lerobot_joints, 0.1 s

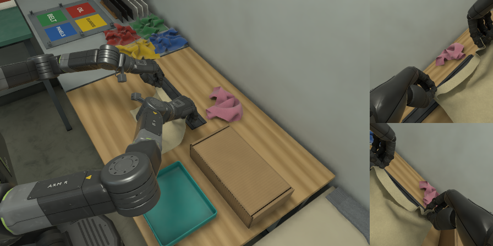R joints 109 29 -118 94 43 -42 82, 629 -77 90, 28 7 -96, 93 24 29, 0, tips 17 49 121, 27 55 126, 4 52 125, -13 48 122, -28 50 110. L joints 64 33 -53 96 35 -65 37, 630 126 90, 28 -8 -96, -93 24 -29, 0, tips 16 -50 120, 23 -55 124, 4 -52 123, -12 -51 122, -27 -53 110. Torso joints 257. Base. Camera 261 -646 841, 36 55 -76, 84 -54 0
{"right_j1.pos": 109.1, "right_j2.pos": 28.8, "right_j3.pos": -118.0, "right_j4.pos": 94.0, "right_j5.pos": 43.3, "right_j6.pos": -42.3, "right_j7.pos": 81.8, "right_grip.pos": 0, "right_thumb_x.pos": 16.8, "right_thumb_y.pos": 49.1, "right_thumb_z.pos": 121.0, "right_index_x.pos": 26.9, "right_index_y.pos": 55.0, "right_index_z.pos": 125.9, "right_middle_x.pos": 3.6, "right_middle_y.pos": 52.3, "right_middle_z.pos": 124.5, "right_ring_x.pos": -12.7, "right_ring_y.pos": 48.2, "right_ring_z.pos": 121.7, "right_little_x.pos": -27.9, "right_little_y.pos": 50.1, "right_little_z.pos": 109.6, "left_j1.pos": 64.1, "left_j2.pos": 33.2, "left_j3.pos": -53.3, "left_j4.pos": 95.8, "left_j5.pos": 34.5, "left_j6.pos": -65.1, "left_j7.pos": 37.2, "left_grip.pos": 0, "left_thumb_x.pos": 15.5, "left_thumb_y.pos": -50.1, "left_thumb_z.pos": 119.5, "left_index_x.pos": 22.5, "left_index_y.pos": -54.9, "left_index_z.pos": 124.4, "left_middle_x.pos": 4.3, "left_middle_y.pos": -52.0, "left_middle_z.pos": 123.2, "left_ring_x.pos": -12.4, "left_ring_y.pos": -50.7, "left_ring_z.pos": 121.5, "left_little_x.pos": -27.0, "left_little_y.pos": -53.0, "left_little_z.pos": 109.5, "t1.pos": 257.1, "forward.pos": 0.0, "left.pos": 0.0, "turn_left.pos": 0.0}

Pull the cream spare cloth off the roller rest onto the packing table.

{"right_j1.pos": 110.5, "right_j2.pos": 29.0, "right_j3.pos": -119.1, "right_j4.pos": 96.5, "right_j5.pos": 45.0, "right_j6.pos": -43.8, "right_j7.pos": 82.8, "right_grip.pos": 0, "right_thumb_x.pos": 19.3, "right_thumb_y.pos": 70.3, "right_thumb_z.pos": 109.2, "right_index_x.pos": 20.1, "right_index_y.pos": 37.7, "right_index_z.pos": 118.3, "right_middle_x.pos": 4.4, "right_middle_y.pos": 45.5, "right_middle_z.pos": 120.9, "right_ring_x.pos": -12.7, "right_ring_y.pos": 48.1, "right_ring_z.pos": 121.7, "right_little_x.pos": -27.9, "right_little_y.pos": 50.1, "right_little_z.pos": 109.6, "left_j1.pos": 63.8, "left_j2.pos": 33.6, "left_j3.pos": -53.3, "left_j4.pos": 98.1, "left_j5.pos": 34.6, "left_j6.pos": -68.2, "left_j7.pos": 39.0, "left_grip.pos": 0, "left_thumb_x.pos": 18.5, "left_thumb_y.pos": -66.7, "left_thumb_z.pos": 110.1, "left_index_x.pos": 19.9, "left_index_y.pos": -41.0, "left_index_z.pos": 118.4, "left_middle_x.pos": 4.6, "left_middle_y.pos": -47.5, "left_middle_z.pos": 121.1, "left_ring_x.pos": -12.4, "left_ring_y.pos": -50.6, "left_ring_z.pos": 121.6, "left_little_x.pos": -27.1, "left_little_y.pos": -53.5, "left_little_z.pos": 109.5, "t1.pos": 260.8, "forward.pos": 0.2, "left.pos": 0.1, "turn_left.pos": 0.0}
